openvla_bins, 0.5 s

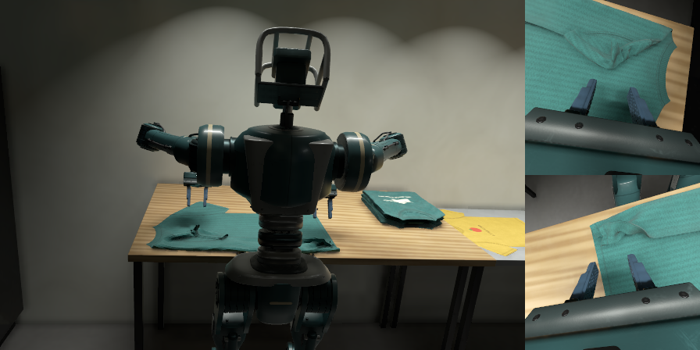R 230 154 1674, 0 95 -30, -99 -4 -10, 48. L -256 111 1697, 0 96 -30, -99 -4 -12, 51. Base. Camera 695, 7 -96 -28

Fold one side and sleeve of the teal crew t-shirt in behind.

128 133 120 138 168 129 112 129 131 115 149 129 131 110 128 128 128
